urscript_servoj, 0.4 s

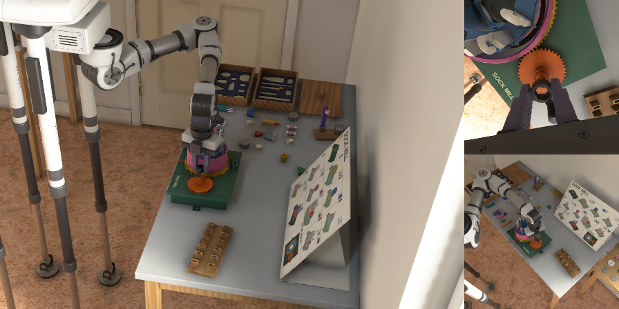R joints -49 97 96 134 89 80 20, 569 -104 126, 0 0 -100, 97 -26 0, 25. Torso joints 666. Base. Camera 841 -1561 1272, -10 80 -59, 99 16 5
servoj([-0.8554, 1.6990, 1.6781, 2.3438, 1.5564, 1.4033, 0.3482])
rq_move(196)
set_torso([0.666])
set_base([0.000, 0.000, 0.0000])

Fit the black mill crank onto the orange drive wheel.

servoj([-0.8552, 1.6868, 1.7028, 2.3459, 1.5890, 1.3877, 0.3344])
rq_move(254)
